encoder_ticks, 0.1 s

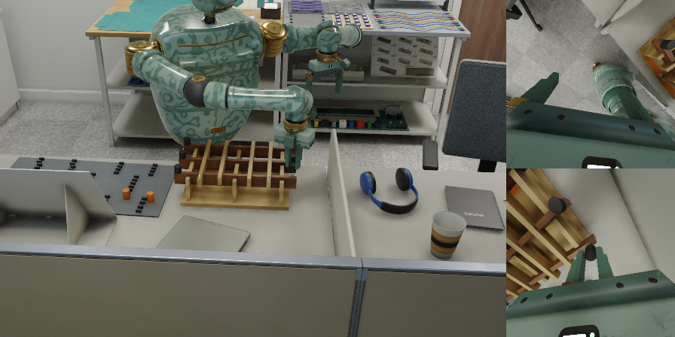R joints 99 -10 -84 44 -134 113 -111, 591 58 154, 0 0 -100, 79 61 0, 20. L joints 77 81 -45 140 153 -134 108, 333 327 234, 0 0 -100, 0 -100 0, 110. Torso joints 240. Base. Camera 1801 -699 1007, -76 39 -52, 45 89 1
3176,1933,1093,2549,529,3331,790,20,2920,2973,1541,3637,3788,522,3282,110,240,0,0,2048

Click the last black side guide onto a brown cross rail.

3167,1933,1089,2554,525,3323,799,0,2920,2973,1541,3637,3788,522,3283,110,240,0,0,2048
